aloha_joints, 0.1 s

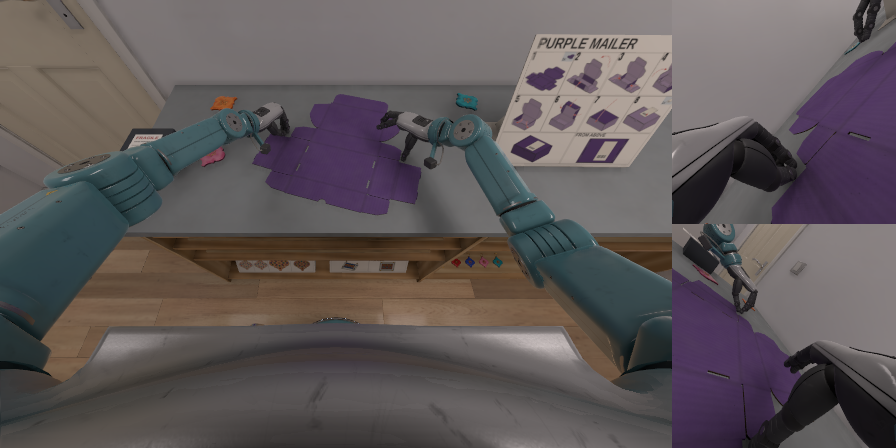R joints 48 23 -29 67 70 -41 -41, 674 -168 798, 32 26 -91, 69 59 41, 96, tips 15 -12 123, 21 106 124, 4 106 125. L joints 73 21 -80 41 107 -11 -36, 745 165 778, 36 -19 -91, -81 42 -41, 0, tips 15 -41 124, 22 -51 125, 4 -49 124. Torso joints 247. Base. Head 0 63. Camera 156 0 1281, 45 0 -89, 0 -100 0
[1.267, 0.373, -1.396, 0.719, 1.859, -0.198, -0.633, 0.00, 0.015, -0.041, 0.124, 0.022, -0.051, 0.125, 0.004, -0.049, 0.124, 0.835, 0.408, -0.499, 1.175, 1.219, -0.718, -0.717, 1.00, 0.015, -0.012, 0.123, 0.021, 0.106, 0.124, 0.004, 0.106, 0.125, 0.247, 0.000, 0.000, 0.000, 0.000, 1.101]

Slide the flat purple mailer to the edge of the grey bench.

[1.232, 0.342, -1.307, 0.664, 1.892, -0.223, -0.753, 0.00, 0.016, -0.044, 0.123, 0.021, -0.049, 0.124, 0.004, -0.049, 0.124, 0.835, 0.399, -0.498, 1.152, 1.229, -0.711, -0.741, 1.00, 0.015, -0.012, 0.123, 0.021, 0.106, 0.124, 0.004, 0.106, 0.125, 0.247, 0.000, 0.000, 0.000, -0.001, 1.101]
